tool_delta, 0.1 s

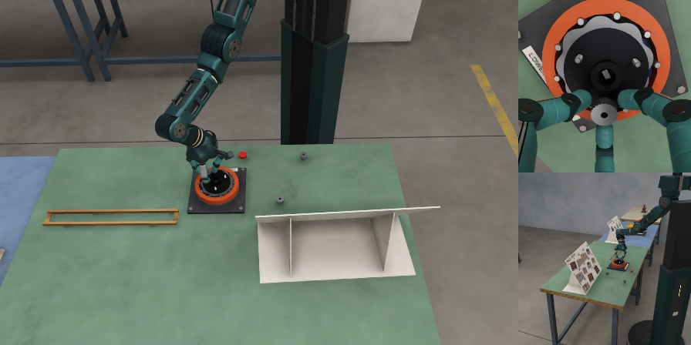R -197 983 815, 0 100 -1, -84 0 -55, 31, tips 0 -24 152, 21 12 153, -20 12 152. Base. Camera 1859, -3 77 64, 100 4 0

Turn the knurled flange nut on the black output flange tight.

R500500499500500441501t500500500i500500500m500500500 B500500500
